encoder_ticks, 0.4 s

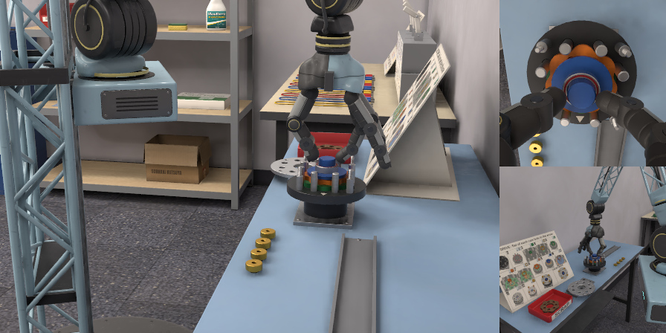R joints 51 22 6 126 -1 33 -21, 414 -353 125, 1 4 -100, 91 -41 -1, 29, tips 0 -29 176, 30 95 176, 0 23 178, -30 100 175. Torso joints 484. Camera 20 -1410 426, 22 93 -28, 97 -23 0
2629,2297,2115,3487,2040,2421,1814,29,0,-29,176,30,95,176,0,23,178,-30,100,175,484

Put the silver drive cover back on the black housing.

2590,2237,2120,3513,2040,2451,1859,60,0,-45,176,30,118,162,0,41,178,-30,115,165,484
